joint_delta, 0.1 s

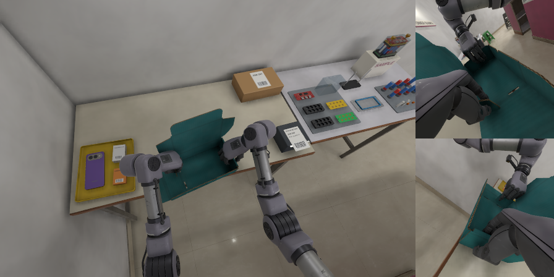R joints 50 -5 67 33 -111 -73, 616 -139 858, 1 -6 -100, -1 100 -6, 15, tips 23 30 125, 22 60 125, 5 61 125, -13 66 117, -28 42 57. L joints 44 -6 76 37 -101 -62, 626 102 858, 7 -9 -99, -21 97 -10, 0, tips 14 -39 123, 21 -49 125, 5 -46 62, -12 -43 56, -28 -40 50. Torso joints 355. Base. Camera 342 78 1634, 45 -16 -88, -24 -97 5

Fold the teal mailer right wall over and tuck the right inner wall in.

R498502500500499502499t500500500i500500500m500500498r500500500l500500500 L498502493504501502501t509476489i499519491m500501501r500500500l500500500 B500500500
